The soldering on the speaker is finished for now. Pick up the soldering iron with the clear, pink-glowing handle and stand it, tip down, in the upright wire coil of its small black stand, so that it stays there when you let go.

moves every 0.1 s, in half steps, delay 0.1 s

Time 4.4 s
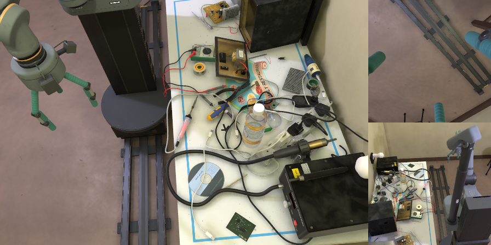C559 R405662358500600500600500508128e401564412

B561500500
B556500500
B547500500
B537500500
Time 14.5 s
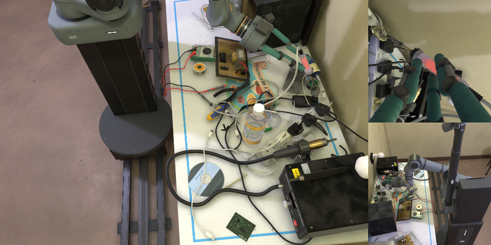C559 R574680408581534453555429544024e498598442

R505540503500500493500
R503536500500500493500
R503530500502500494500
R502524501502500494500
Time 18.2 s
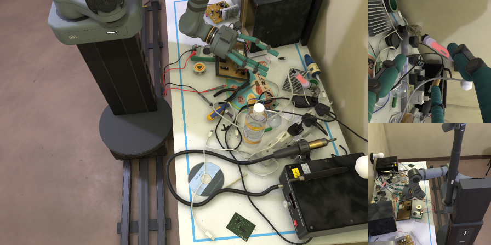C559 R552693420584525453547423543074e498617458

hold
hold
hold
hold
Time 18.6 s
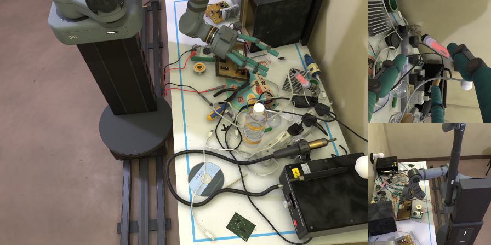C559 R552693420584525453547423543074e498617458

hold
hold
hold
hold
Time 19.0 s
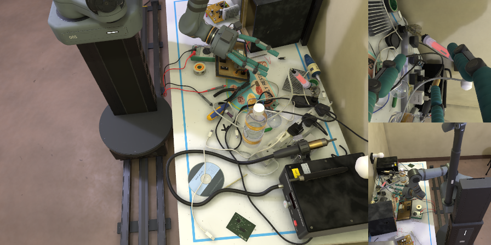C559 R552693420584525453547423543074e498617458

done
